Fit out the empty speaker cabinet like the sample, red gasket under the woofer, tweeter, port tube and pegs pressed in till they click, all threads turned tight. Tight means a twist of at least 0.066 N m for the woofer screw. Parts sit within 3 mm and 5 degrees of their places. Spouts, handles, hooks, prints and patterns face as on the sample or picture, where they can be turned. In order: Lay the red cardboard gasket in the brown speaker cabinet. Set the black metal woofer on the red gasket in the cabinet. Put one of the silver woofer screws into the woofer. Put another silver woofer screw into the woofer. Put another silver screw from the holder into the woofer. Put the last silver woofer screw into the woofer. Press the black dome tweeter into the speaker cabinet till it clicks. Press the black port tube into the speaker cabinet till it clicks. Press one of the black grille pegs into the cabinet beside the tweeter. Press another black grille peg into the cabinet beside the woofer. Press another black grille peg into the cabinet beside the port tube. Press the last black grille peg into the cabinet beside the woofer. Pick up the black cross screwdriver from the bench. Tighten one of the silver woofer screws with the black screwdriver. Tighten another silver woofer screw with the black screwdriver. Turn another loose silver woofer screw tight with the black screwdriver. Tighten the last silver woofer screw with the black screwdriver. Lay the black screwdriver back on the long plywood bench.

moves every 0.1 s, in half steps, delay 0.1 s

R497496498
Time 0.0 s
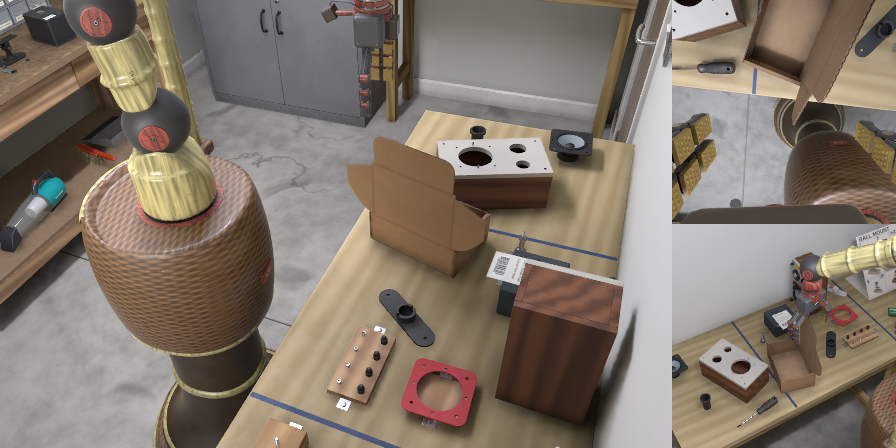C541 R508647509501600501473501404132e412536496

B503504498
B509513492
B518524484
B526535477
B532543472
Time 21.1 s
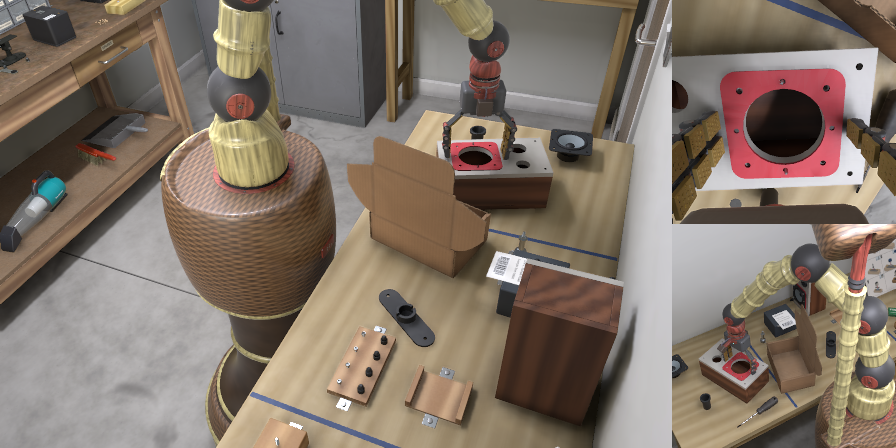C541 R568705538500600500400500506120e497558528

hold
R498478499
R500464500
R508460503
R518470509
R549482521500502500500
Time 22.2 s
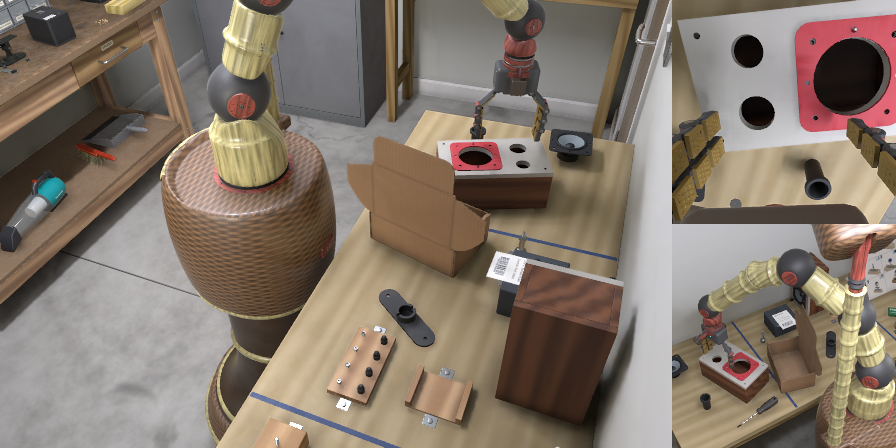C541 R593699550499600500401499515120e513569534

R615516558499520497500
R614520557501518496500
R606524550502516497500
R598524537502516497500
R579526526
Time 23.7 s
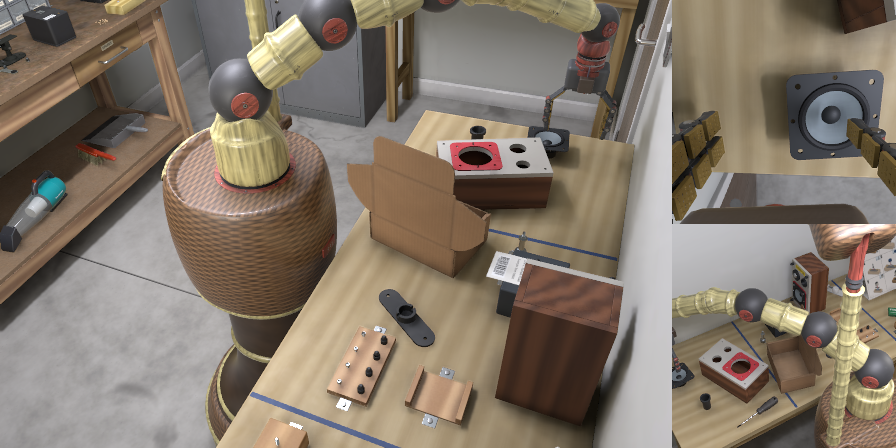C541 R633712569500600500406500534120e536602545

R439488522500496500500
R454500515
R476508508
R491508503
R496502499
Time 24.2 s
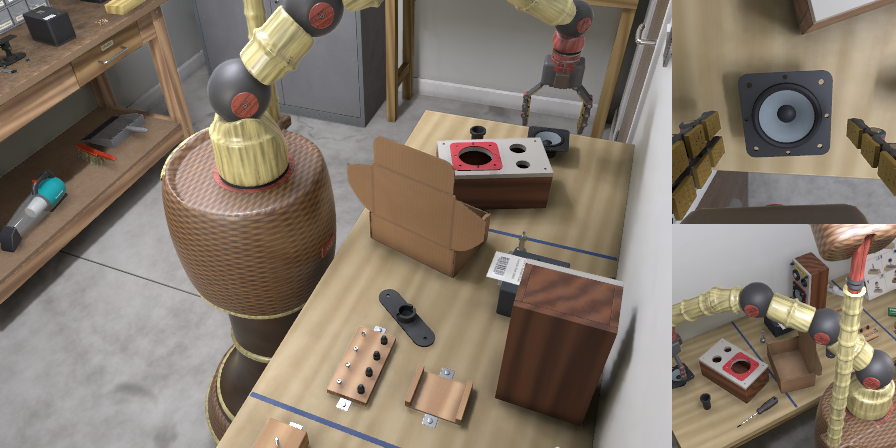C541 R622712574500600500405500532120e532595547

hold
hold
hold
hold
R496506499
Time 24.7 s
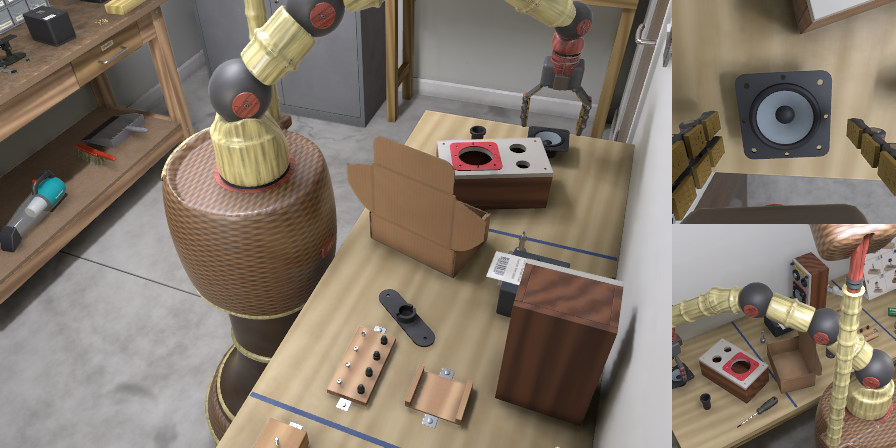C541 R622712573500600500405500532120e531595547

R496514499
R496520499
R496520499
R496518499
R496514499
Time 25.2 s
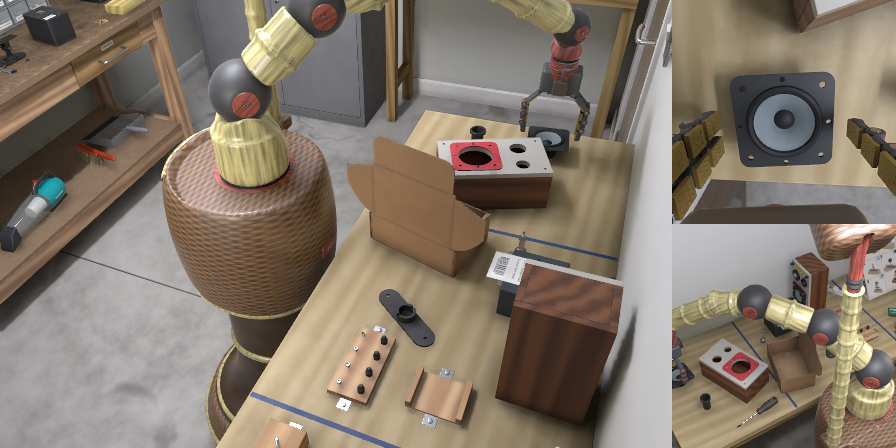C541 R622717574500600500405500532120e533598547

R497508498
R497502498
hold
R497496501498500499460
R497496501498500499460
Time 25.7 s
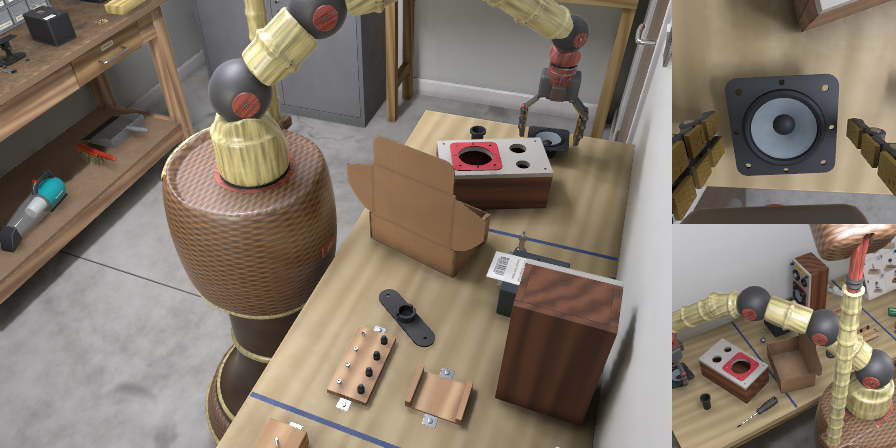C541 R622720574500600500405500532120e533599548

R496496499500500500460
R497496498
R497496498500500500460
R497496498500500500460
R496496499501500498460
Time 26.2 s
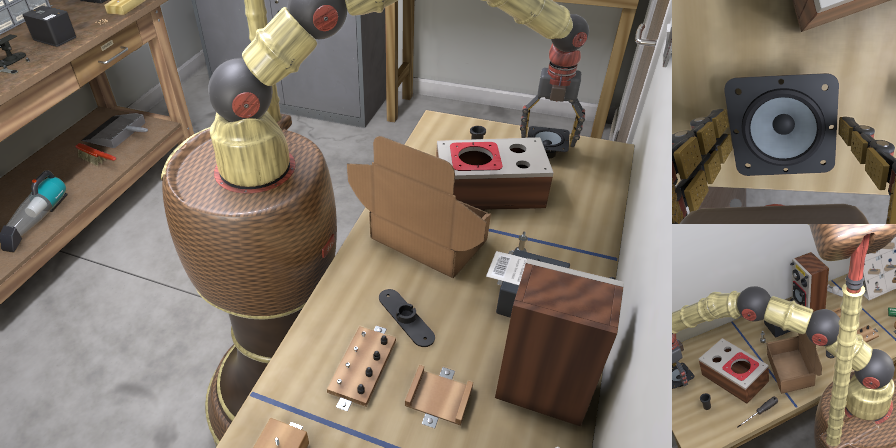C541 R622720574500600500405500532103e533599548

R497496498501500498490
R498496499500500500490
R498496499500500500490
hold
hold
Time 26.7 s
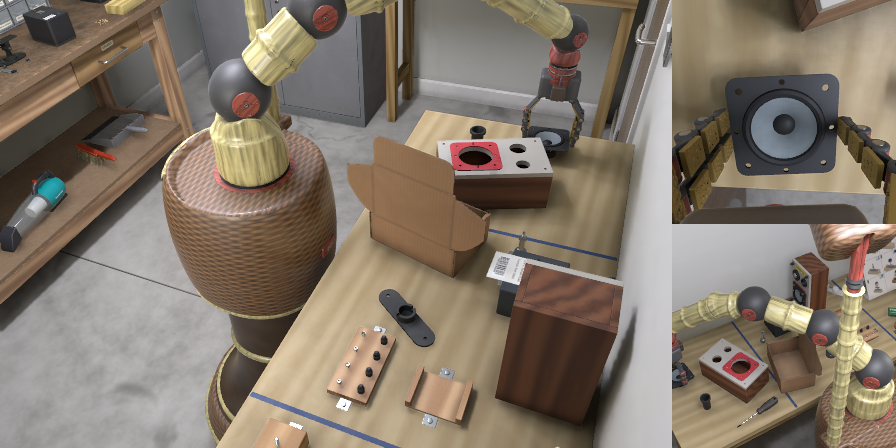C541 R622720574500600500405500532103e533599547

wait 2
R496480499
R494462498
R489440498
R477424494
R457412488500496500500
R438402480500492500500
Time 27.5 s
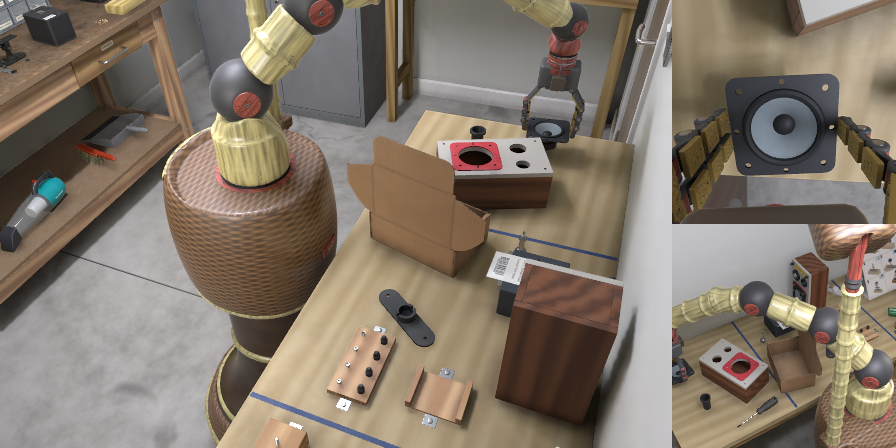C541 R619709573501600500405501532103e526587546

R421400471499488502500
R410406459499484502500
R403422444501482503500
R399440432501482503500
R397462424499484502500
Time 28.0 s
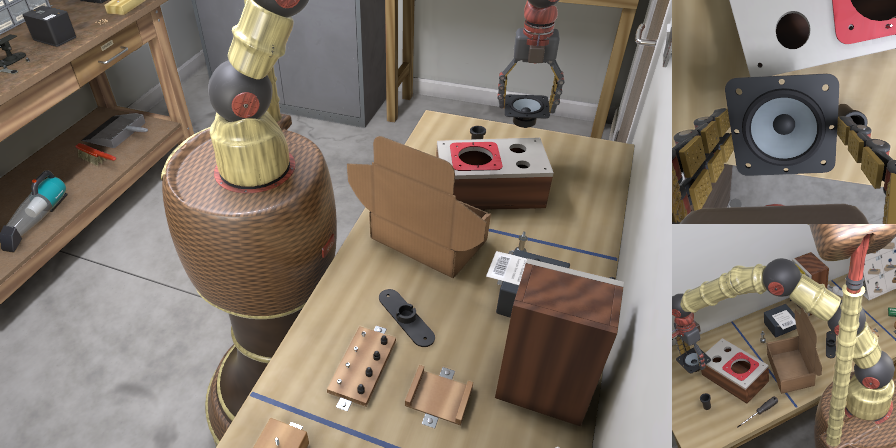C541 R597687562501600500402501519103e505562537

R399478418499484502500
R404494421499484504500
R415504429499488504500
R434514444499494502500
R452518460
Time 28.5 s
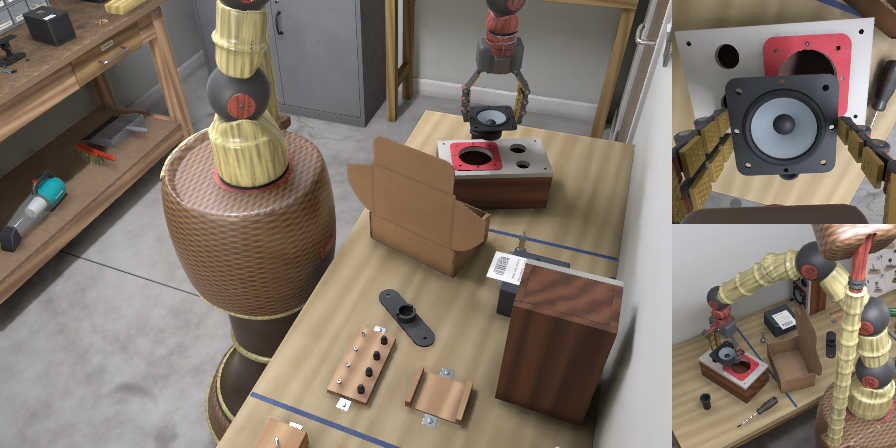C541 R573685543501600501400500506103e489552527

R471520476
R485514487
R493506496
hold
hold
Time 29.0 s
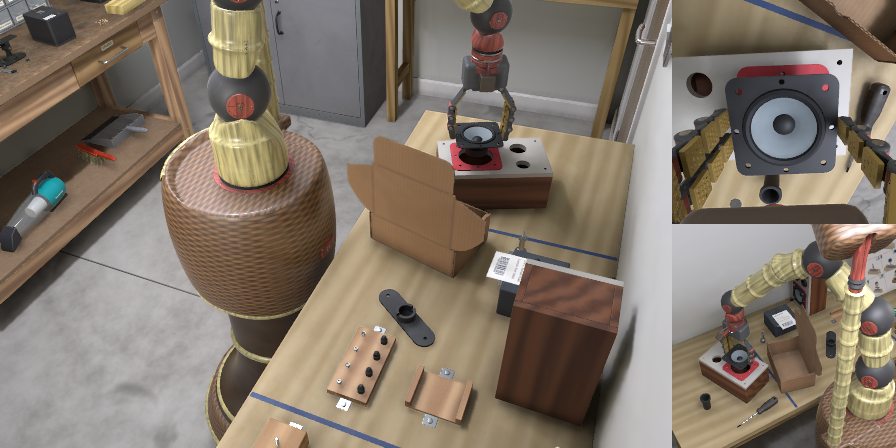C541 R568690538500600500400500506103e488552526

hold
hold
R498500499500498500500
R498506499
R498516499
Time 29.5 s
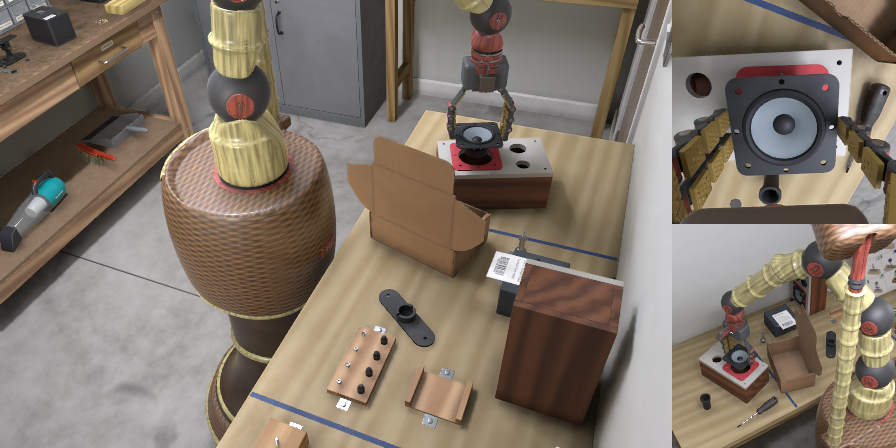C541 R567691538500600500400500505103e489553527

R498524499
R496528499
R496526499
R496522499
R496516499
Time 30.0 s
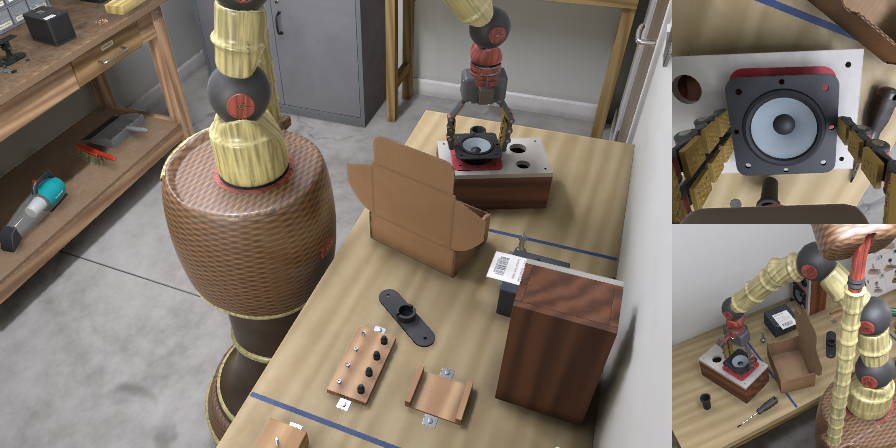C541 R567699538500600500400500505103e494556527

R498508499
R498504499
R498504499
R496502499
hold
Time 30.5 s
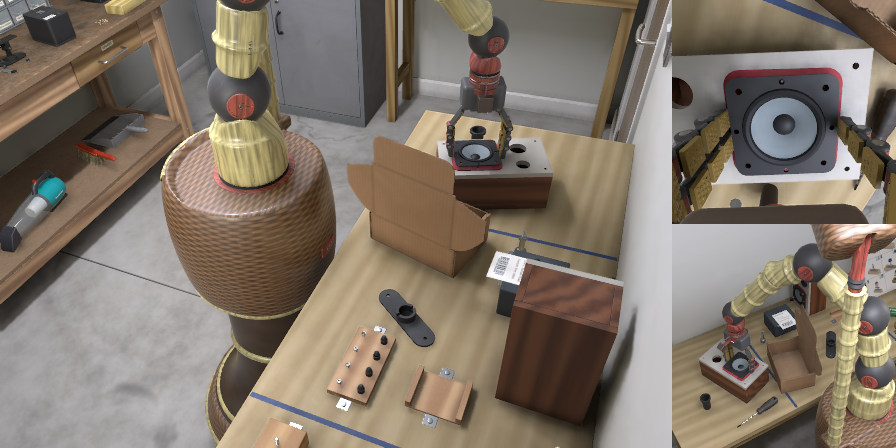C541 R568703538500600500400500505103e496557528

hold
hold
R498494499
R498498499500500500510
R498498499500500500509
hold
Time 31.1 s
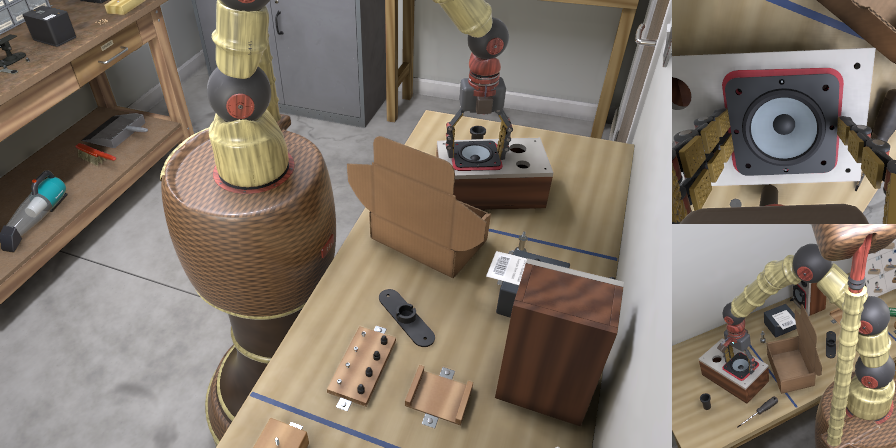C541 R568703538501600500400501505103e496558528

hold
hold
hold
hold
hold
R496478499
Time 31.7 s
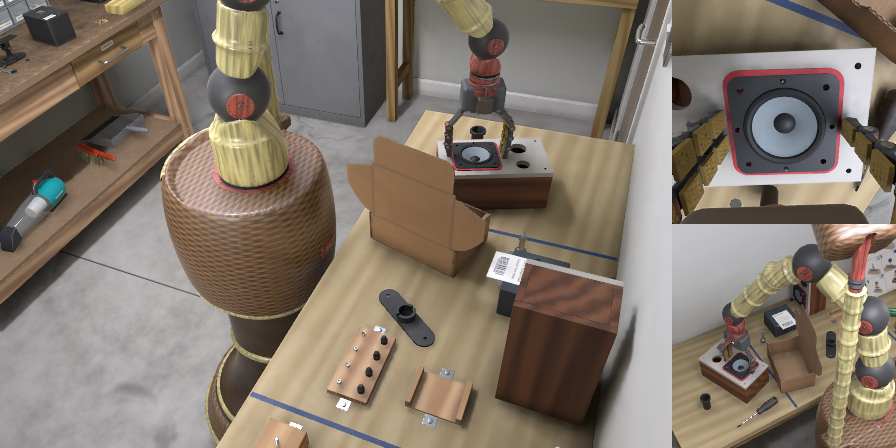C541 R568703538500600500400500505112e496558528

R497462498
R499454490
R506458477500500500460
R515456452500500500460
R523454426500498500460
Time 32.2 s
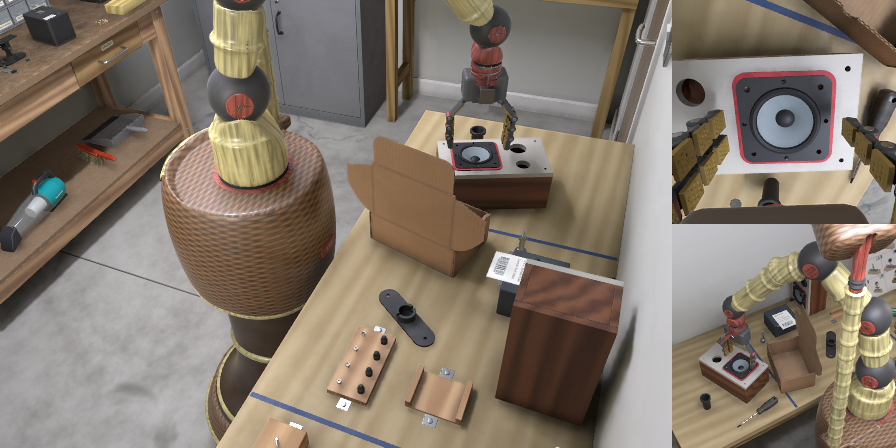C541 R569694535501600500400501505112e491554525

R526448400500492500500
R526442382499484502460
R522438377499478502460
R518438377500474500460
R510438377498472499460
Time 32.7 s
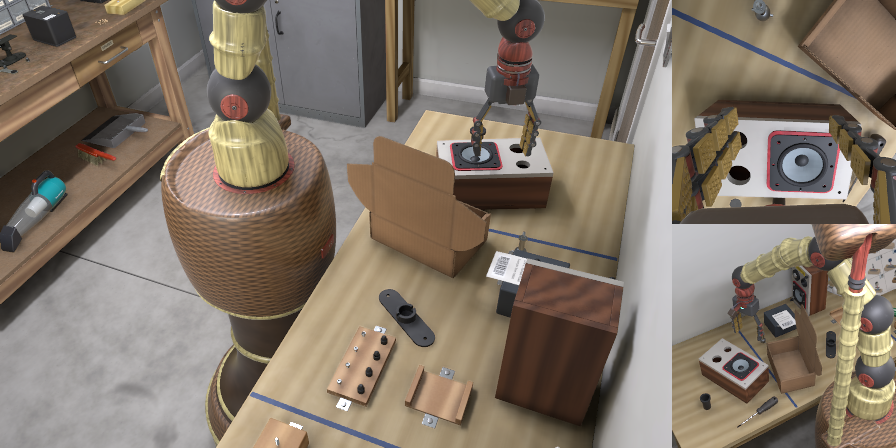C541 R576680507500600501400500492082e489551513

R504440380497474501460
R495446388497476501460
R489454401497478501460
R481460410497480501465
R475464416498482499500
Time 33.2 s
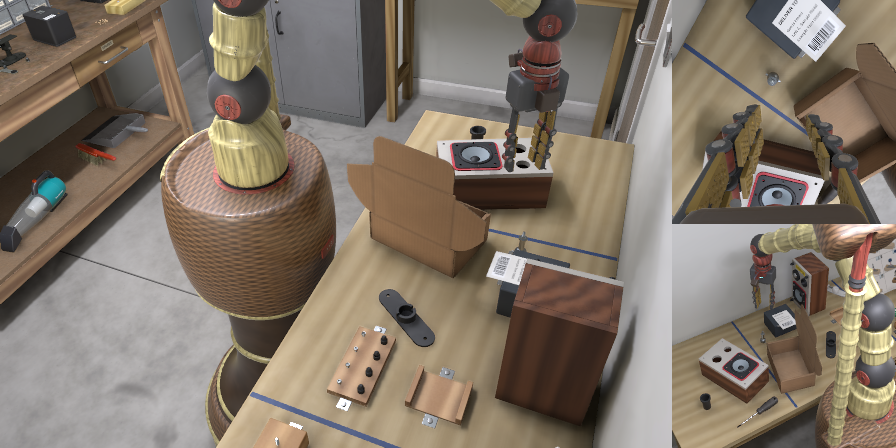C541 R576667477500600500405500470036e486549503

R466468417500482500500
R458472419499482502500
R445480420499482502500
R434488422500480500500
R425498428500480500500
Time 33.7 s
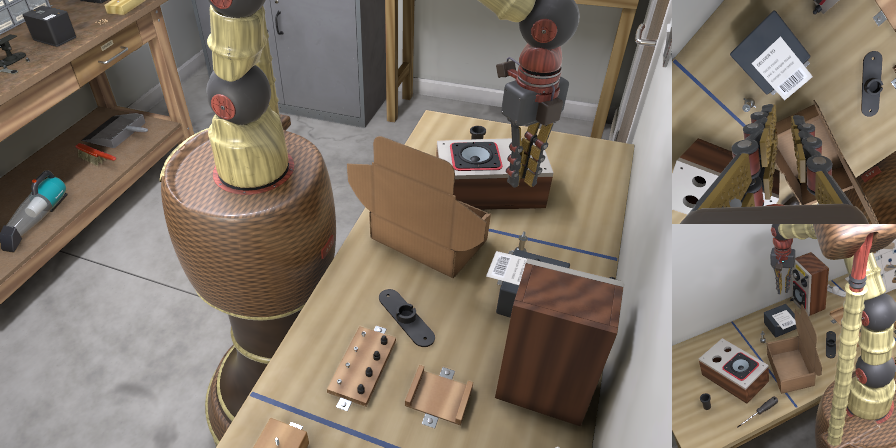C541 R565660455500600501411500454015e479547497

R421506438497480501500
R419516448497482501500
R421522456499482502500
R422530462499482502500
R420536465500482500500
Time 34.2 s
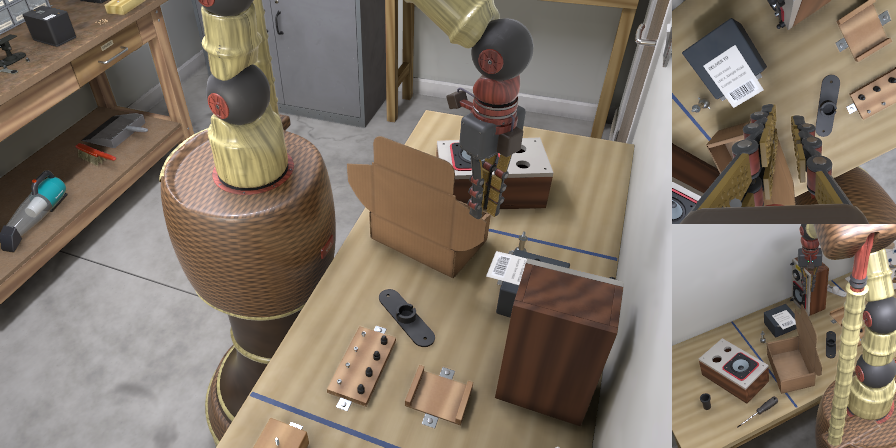C541 R545664440500600500421501439015e470545494

R412548470500480500500
R404558471499478502500
R397572474499474502500
R397582477499472502500
R401594482499472502500
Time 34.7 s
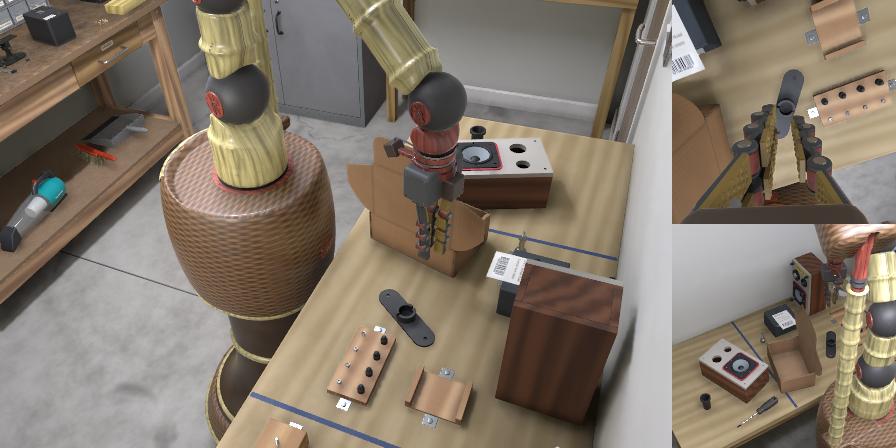C541 R520681432501600501435501424015e464546490

R409600485499474502500
R423602489500482500500
R438596492500488500500
R456584497
R473568501497498501500
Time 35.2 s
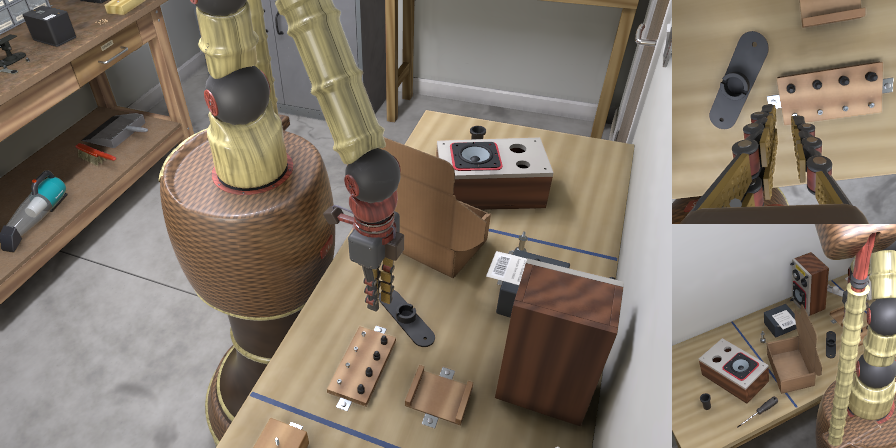C541 R500707427501600501450502414015e465555477

R486546503
R493526503
R499510502
hold
hold
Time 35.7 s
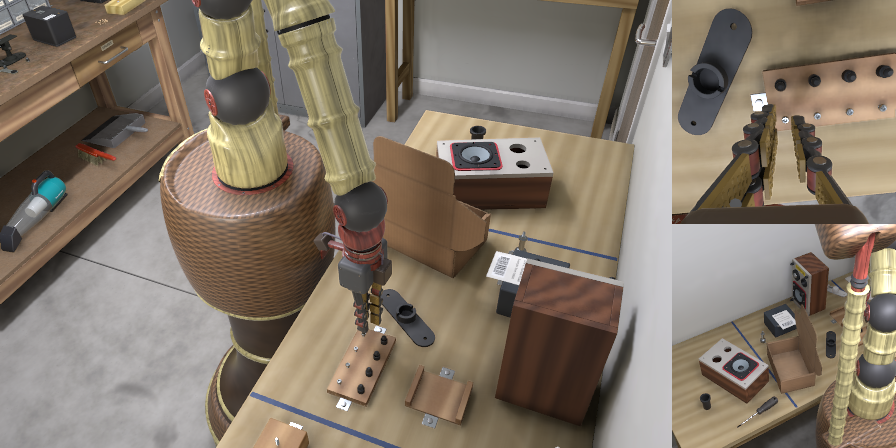C541 R497717427500600500450501413015e468558473

hold
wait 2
R499496504
R500496507
hold
hold
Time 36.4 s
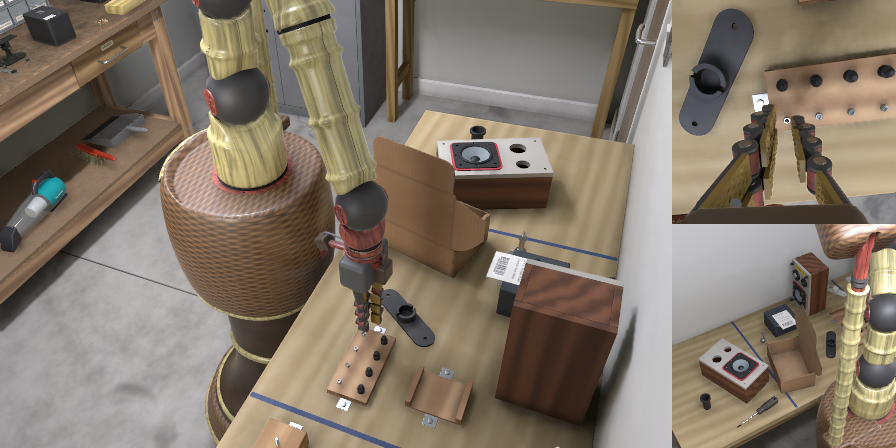C541 R497717428500600500450500414015e468558473

R499498502
R497500501
R497510498
R497520498
R497526498
R498526499
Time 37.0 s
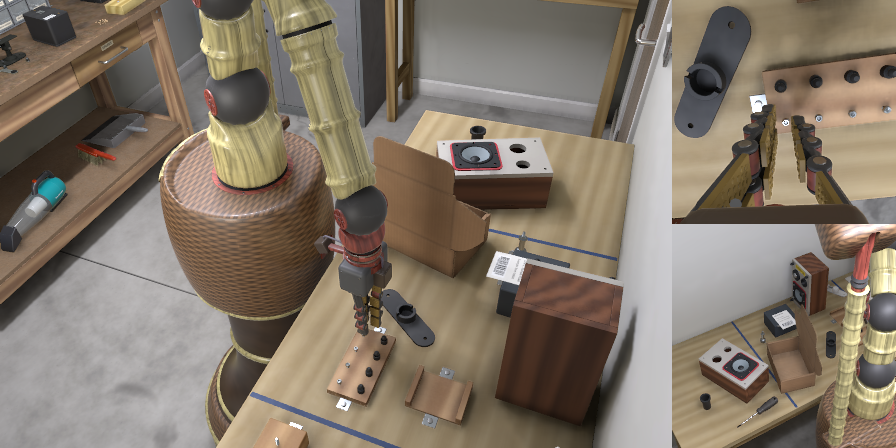C541 R497720427500600500450501414015e469561470

R499520502
R499510504
R499502504
hold
hold
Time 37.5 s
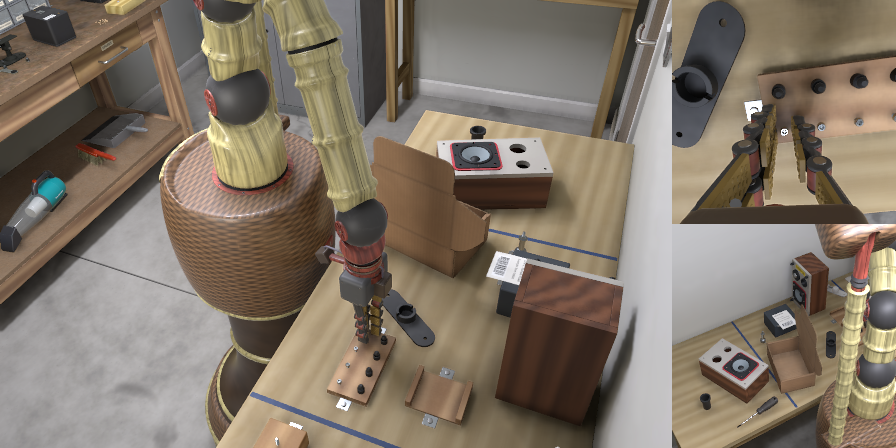C541 R497725427500600500450500414015e470563468

R499498502500500500485
hold
hold
hold
hold
hold
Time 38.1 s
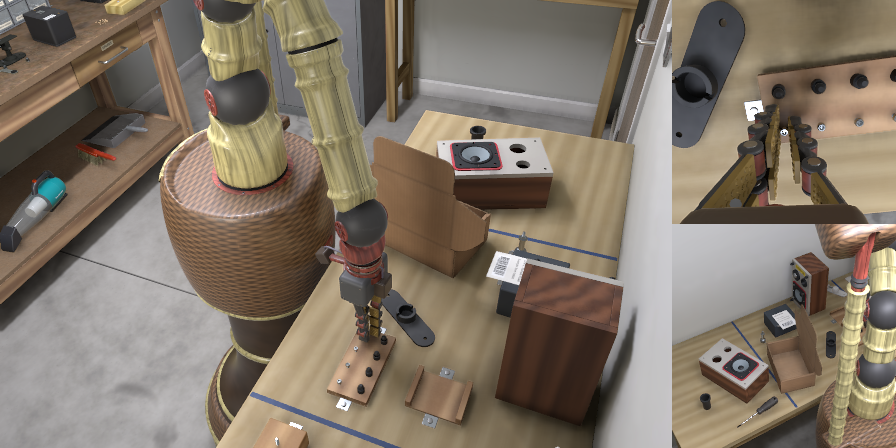C541 R497725427500600500450500414008e470563468

hold
hold
hold
hold
R499478502
R501460503
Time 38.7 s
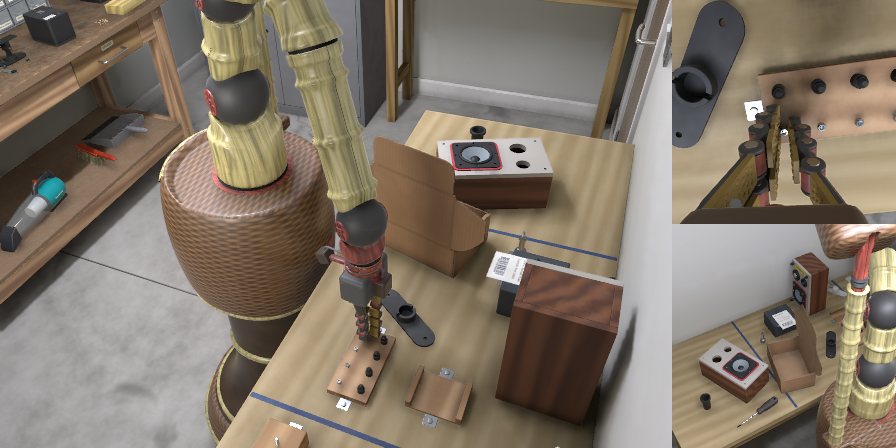C541 R497724427500600500450500414007e470562469

R506446506
R515438510
R539424514
R562412522500498500500
R580402527500488500500
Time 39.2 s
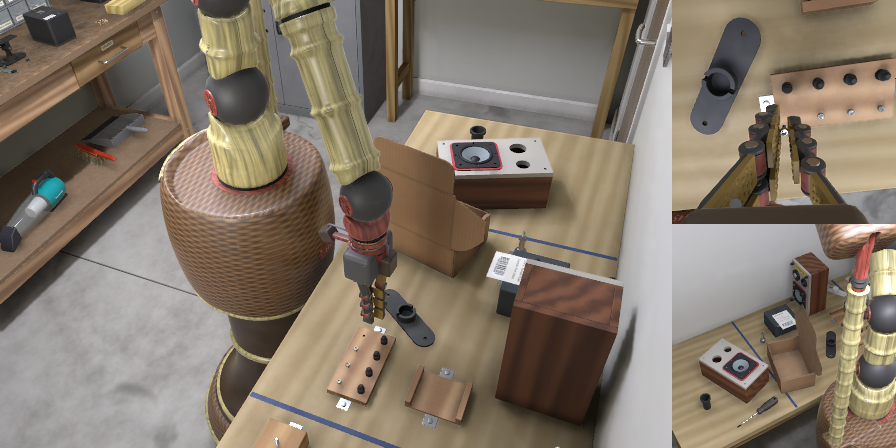C541 R503708429500600500450500413007e467553481

R588398530502478501500
R593398531502474501500
R595398527501472498500
R596400529501472498500
R597404531503472499500
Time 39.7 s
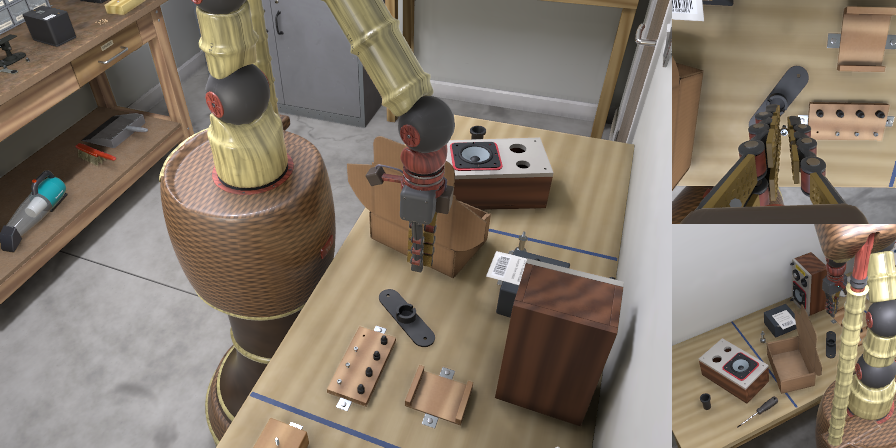C541 R527682437500600499469499405007e467546493

R596412536503472499500
R593422541501474498500
R583436546501478498500
R571450552501480498500
R562466558501480498500
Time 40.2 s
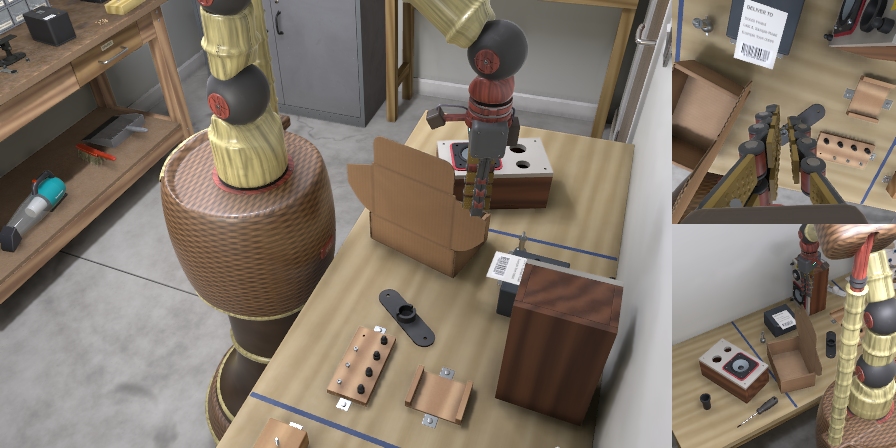C541 R551662448500600500491500400007e473545498

R556478567501482498500
R549490574501482498500
R542500581501482498500
R532510584501480498500
R529518587501480498500
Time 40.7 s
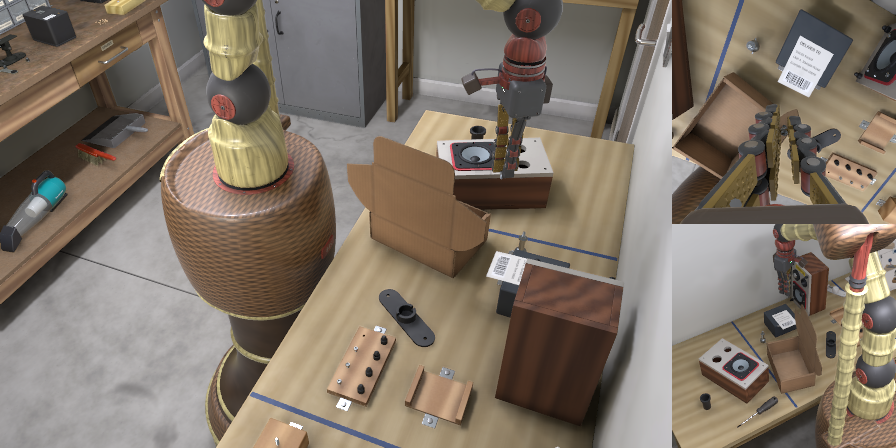C541 R565659467500600499508499400007e477545504

R526528597503480499500
R526536609502476501500
R522542618500474500500
R520546624501474498500
R516550627504472498500
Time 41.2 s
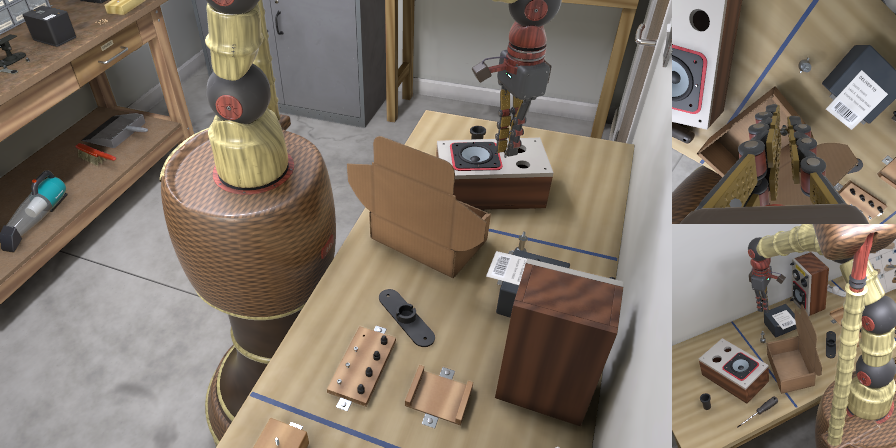C541 R573669496499600499530499404007e484548513

R515554625504472498500
R513556624503472499500
R512556622503474499500
R511554613503480499500
R509550602501488498500
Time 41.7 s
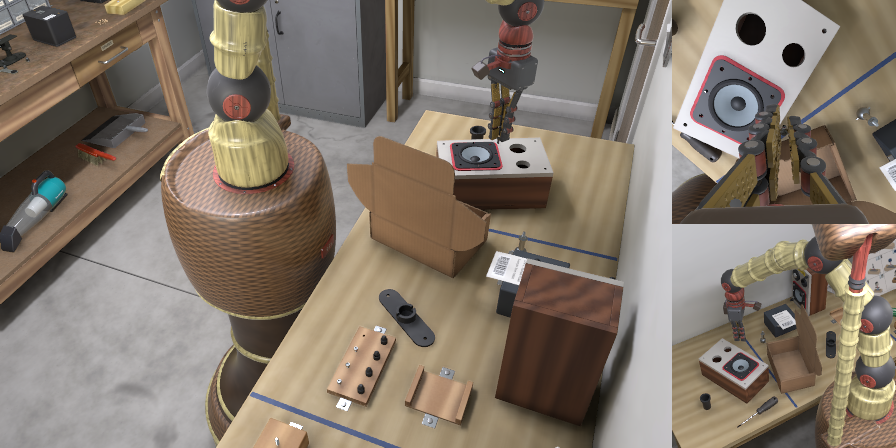C541 R578684530499600499552500415007e494554525

R505544583501494498500
R504534563
R502524540504500498500
R500516522
hold
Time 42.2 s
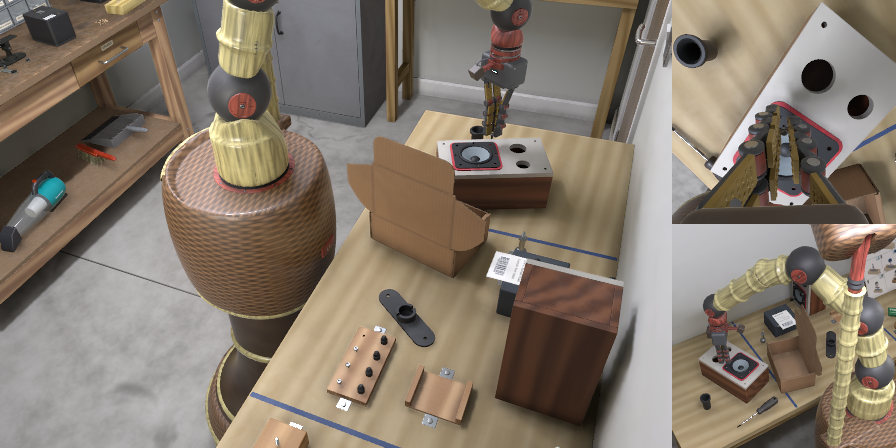C541 R579694548500600499556500417007e499559532

hold
hold
hold
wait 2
R497496498
R495496497
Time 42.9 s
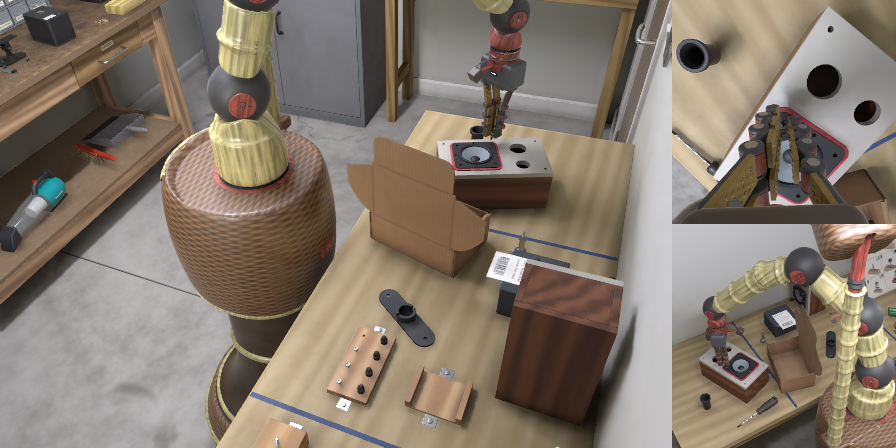C541 R580695548500600500556500417007e499559532

hold
hold
hold
R498504499
R497510501
R497512501
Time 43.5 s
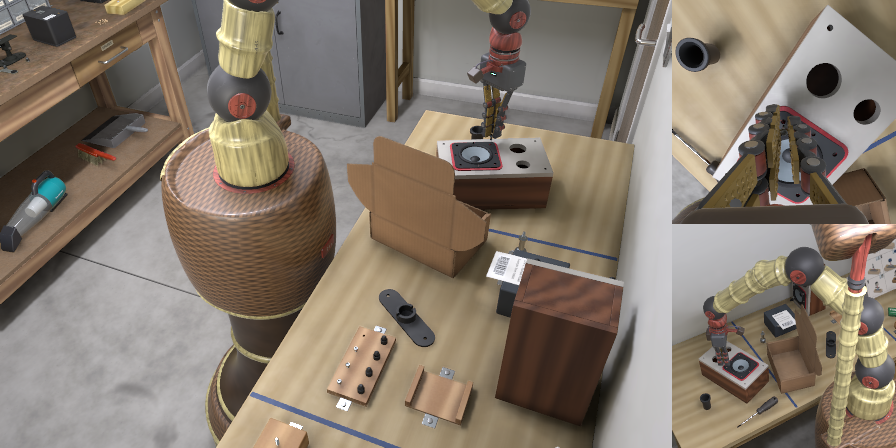C541 R579696548500600500556500417007e500560532

R497510501
R498510499
R497510498
R497508498
R496506499
